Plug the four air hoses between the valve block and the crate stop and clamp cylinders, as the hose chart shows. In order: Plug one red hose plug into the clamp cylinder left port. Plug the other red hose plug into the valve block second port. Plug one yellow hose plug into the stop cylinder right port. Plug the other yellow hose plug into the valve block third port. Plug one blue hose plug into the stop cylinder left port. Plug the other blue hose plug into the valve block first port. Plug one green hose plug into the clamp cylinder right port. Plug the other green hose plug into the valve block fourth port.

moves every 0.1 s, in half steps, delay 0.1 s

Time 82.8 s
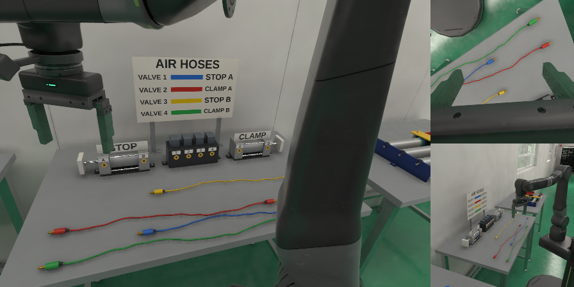C528 R443561344500600500401500516110e526483306

hold
hold
hold
hold
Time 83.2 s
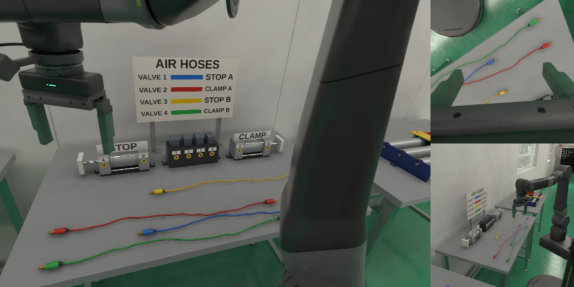C528 R443561344500600500401500516110e526483306

R520508511500504500497
R538522522502510500491
R557534535504516499500
R573542544506520499491
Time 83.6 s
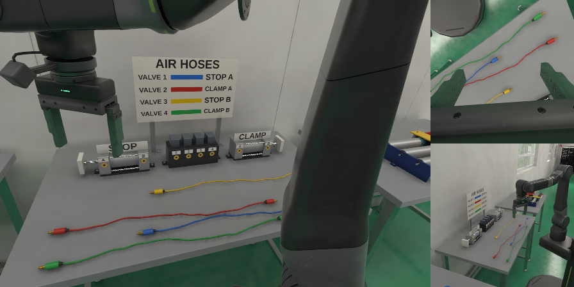C528 R449564347501600501402500521101e528482306

R580546549506522499500
R582548548506524499494
R584548550506524499500
R584548550506524497494
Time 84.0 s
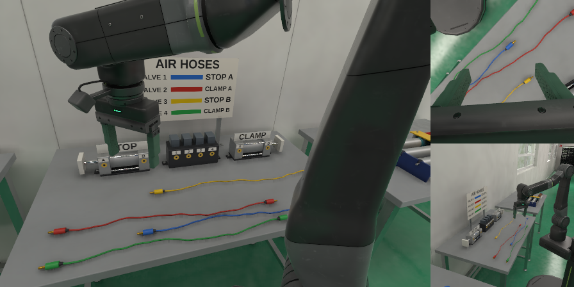C528 R466575357502600505408500538089e534482305

R584550548506524497500
R582550548506522497493
R584548550506522497500
R584548550506524497494
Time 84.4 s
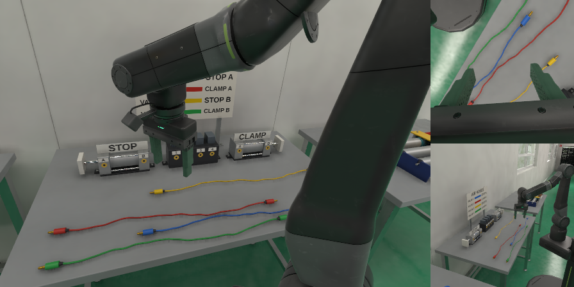C528 R482585367504600507415500552076e537481306

R584548548505524495500
R582548548505524495494
R582550550505524495500
R584550550505522495494
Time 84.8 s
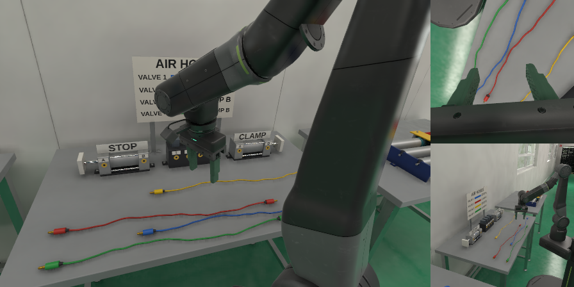C528 R503597379509599509427500569064e536482311

R584550548505522495500
R584548548505524495494
R582548550505524495500
R582550550503522495494
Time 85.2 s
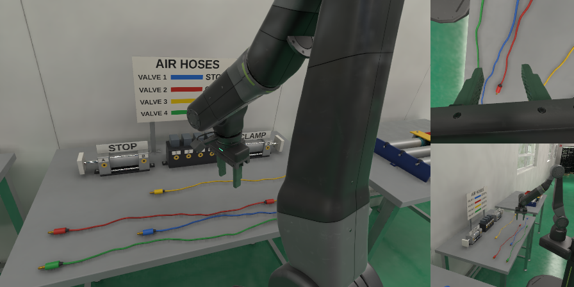C528 R521608390514599510441500580052e533484321

R584550548503522495500
R584548548505524493494
R584548548505524493500
R582548548503524495494
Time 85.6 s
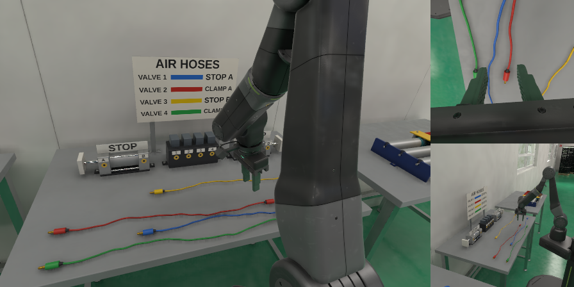C528 R539619400519598509456500590040e532488337

R577546545503522495500
R570542540503520493500
R555532533503514495500
R536520522501510496500
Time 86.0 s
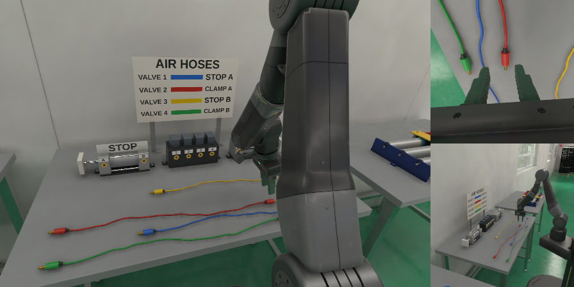C528 R556629409523597507471500596034e536495353

R518510511
R507502503502502500497
R502498498502500500500
R500498498
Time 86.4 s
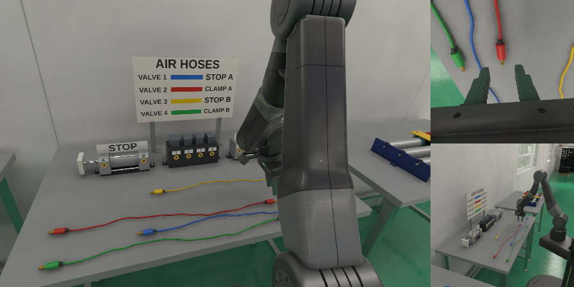C528 R559631412525597507474500597034e538498358

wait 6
R502498498
hold
hold
R499498496
hold
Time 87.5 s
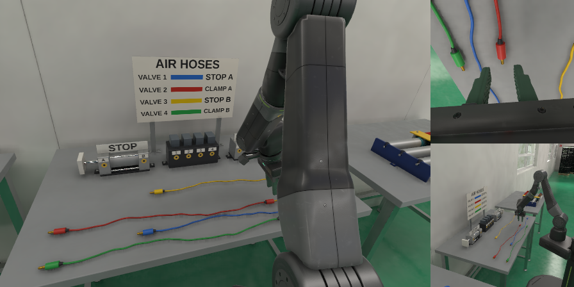C528 R559631412525597507474500597031e538498358

R500500498
R500514498
R500530498
R500544498
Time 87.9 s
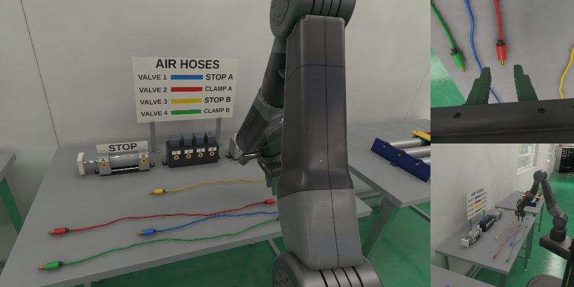C528 R559632411525597507474500596031e537498359

R499550496
R499544496
R499534496
R499518496
